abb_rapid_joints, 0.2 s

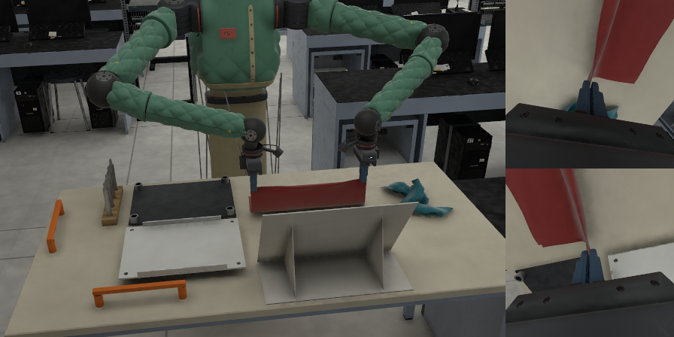R joints 76 29 -98 104 74 -78 -13, 698 -9 124, -1 0 -100, 100 0 -1, 3. L joints 77 61 -100 108 77 -72 -41, 696 368 125, -1 0 -100, -100 0 1, 3. Torso joints 828. Base. Camera 2310 -170 1029, -88 9 -46, 11 99 -2
T_ROB_R: MoveAbsJ [75.6,29.5,-98.3,103.6,73.8,-78.3,-13.5], vmax, fine, tool0;
T_ROB_R: g_MoveTo 2.6;
T_ROB_L: MoveAbsJ [77.0,61.4,-100.2,108.0,76.9,-71.6,-40.7], vmax, fine, tool0;
T_ROB_L: g_MoveTo 2.6;
Set_torso [828.1];
Set_base [0.0,0.0,0.0];

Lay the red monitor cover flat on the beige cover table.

T_ROB_R: MoveAbsJ [73.9,27.3,-99.2,96.1,73.0,-75.2,-17.9], vmax, fine, tool0;
T_ROB_R: g_MoveTo 0.0;
T_ROB_L: MoveAbsJ [75.3,57.2,-101.1,100.5,76.7,-68.4,-43.4], vmax, fine, tool0;
T_ROB_L: g_MoveTo 0.0;
Set_torso [829.4];
Set_base [0.1,0.0,0.0];
